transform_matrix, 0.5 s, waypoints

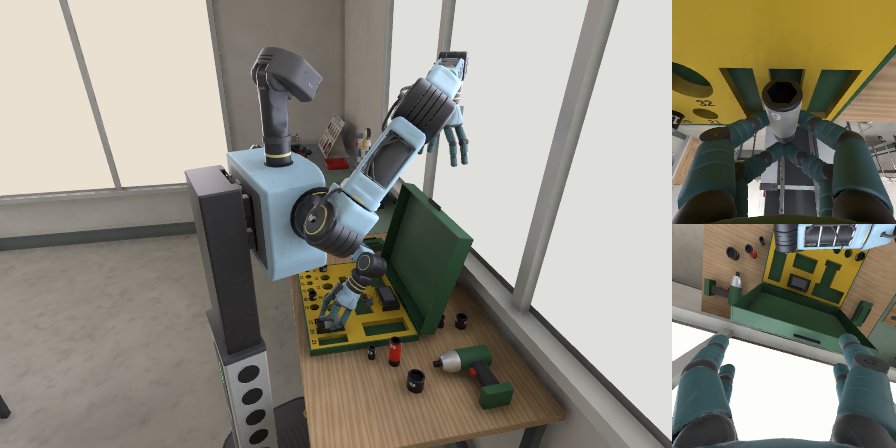R 491 -75 533, 0 0 -100, 0 100 0, 112, tips 19 -66 131, 19 66 131, -19 66 131, -19 -66 131. L 155 -27 62, -57 18 -80, -30 -95 0, 22, tips 19 18 130, 19 -20 131, -19 -5 125, -19 5 125. Base. Camera -221 -790 812, 42 79 -45, 88 -48 -1
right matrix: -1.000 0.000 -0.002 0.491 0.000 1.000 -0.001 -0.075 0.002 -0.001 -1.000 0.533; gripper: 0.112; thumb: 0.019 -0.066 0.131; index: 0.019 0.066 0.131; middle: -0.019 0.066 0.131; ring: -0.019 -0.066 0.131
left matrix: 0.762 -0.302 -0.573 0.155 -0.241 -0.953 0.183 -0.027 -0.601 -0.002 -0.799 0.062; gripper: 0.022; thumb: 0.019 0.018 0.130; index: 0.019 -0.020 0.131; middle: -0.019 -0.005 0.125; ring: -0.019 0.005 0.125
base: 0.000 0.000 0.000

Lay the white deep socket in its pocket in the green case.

right matrix: -1.000 -0.001 -0.001 0.491 -0.001 1.000 0.000 -0.075 0.001 0.000 -1.000 0.533
left matrix: 0.811 -0.341 -0.475 0.155 -0.291 -0.940 0.177 -0.029 -0.507 -0.005 -0.862 0.060; gripper: 0.007; thumb: 0.018 -0.002 0.122; index: 0.020 0.015 0.110; middle: -0.019 0.012 0.115; ring: -0.019 -0.012 0.115
